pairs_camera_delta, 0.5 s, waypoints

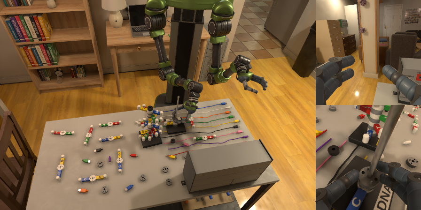R 117 89 1318, -73 68 7, -62 -71 34, 27, tips 0 -23 145, 12 20 146, -12 24 147. L 553 -88 1131, 44 66 -60, -89 40 -22, 44, tips 0 31 145, 12 -30 147, -12 -30 147. Base. Camera 1837, 2 -70 -72

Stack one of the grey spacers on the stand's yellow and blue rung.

R: position x=+0 y=+8 z=+8 rotation rx=+0.0 ry=+0.0 rz=-0.1 grip=-16 thumb thumb_x=+0 thumb_y=+4 thumb_z=+0 index index_x=+0 index_y=-1 index_z=+0 middle middle_x=+0 middle_y=-4 middle_z=-1 | L: position x=+0 y=+0 z=+0 rotation rx=-0.1 ry=+0.0 rz=+0.0 grip=+1 thumb thumb_x=+0 thumb_y=+0 thumb_z=+0 index index_x=+0 index_y=+0 index_z=+0 middle middle_x=+0 middle_y=+0 middle_z=+0 | base forward=+0 left=+0 turn_left=+0.0
